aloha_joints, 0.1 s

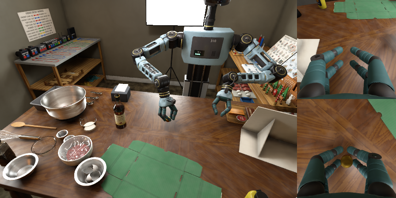R joints 63 54 -78 99 71 -57 94, 544 -191 954, 33 28 -90, 66 -75 1, 7, tips 19 -14 129, 19 9 127, -19 21 131, -19 -21 131. L joints 44 48 -71 126 13 -66 153, 496 84 1000, 73 -23 -64, -31 -95 0, 16, tips 18 16 131, 19 -16 131, -19 -16 131, -19 16 131. Torso joints 793. Base. Camera 1268 -166 1581, -81 -17 -56, -20 98 -1
[0.764, 0.830, -1.245, 2.205, 0.220, -1.155, 2.669, 0.14, 0.018, 0.016, 0.131, 0.019, -0.016, 0.131, -0.019, -0.016, 0.131, -0.019, 0.016, 0.131, 1.096, 0.948, -1.363, 1.731, 1.231, -0.989, 1.641, 0.06, 0.019, -0.014, 0.129, 0.019, 0.009, 0.127, -0.019, 0.021, 0.131, -0.019, -0.021, 0.131, 0.793, 0.000, 0.000, 0.000]

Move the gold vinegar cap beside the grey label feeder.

[0.765, 0.829, -1.245, 2.204, 0.220, -1.157, 2.669, 0.14, 0.019, 0.016, 0.131, 0.019, -0.016, 0.131, -0.019, -0.016, 0.131, -0.019, 0.016, 0.131, 1.029, 1.242, -1.339, 1.889, 1.317, -0.921, 1.561, 0.06, 0.019, -0.014, 0.128, 0.019, 0.008, 0.126, -0.019, 0.009, 0.127, -0.019, -0.009, 0.127, 0.793, 0.000, 0.000, 0.000]
